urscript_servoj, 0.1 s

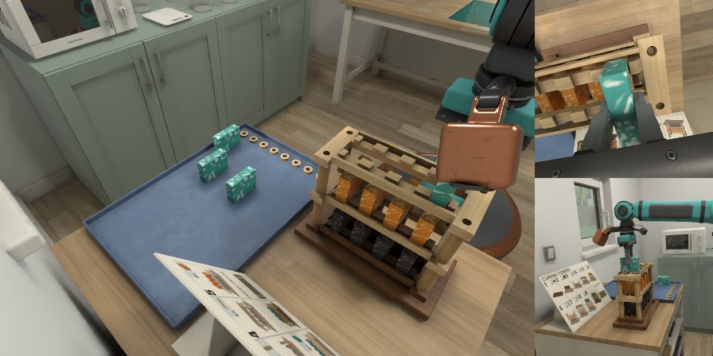R joints -7 5 79 0 96 3, 694 77 1105, 0 -1 -100, -7 100 0, 25. Camera 1153 128 1436, -50 -51 -70, -71 71 -1
servoj([-0.1228, 0.0819, 1.3827, -0.0051, 1.6744, 0.0549])
rq_move(198)

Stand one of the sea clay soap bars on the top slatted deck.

servoj([-0.1228, 0.0800, 1.3948, -0.0051, 1.6637, 0.0549])
rq_move(255)
